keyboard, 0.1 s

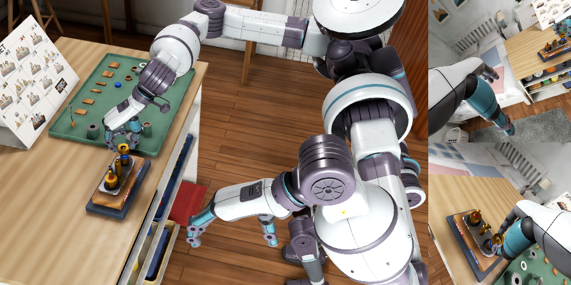R -216 949 978, 0 100 0, -95 0 -31, 15, tips 22 34 153, 23 83 155, 9 55 79. L 83 698 488, -1 100 0, 100 1 -6, 119, tips 21 14 152, 30 -130 154, 6 -130 154. Camera 1927, 4 68 73, 100 -6 0

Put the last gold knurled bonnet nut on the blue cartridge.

R> f3 x15
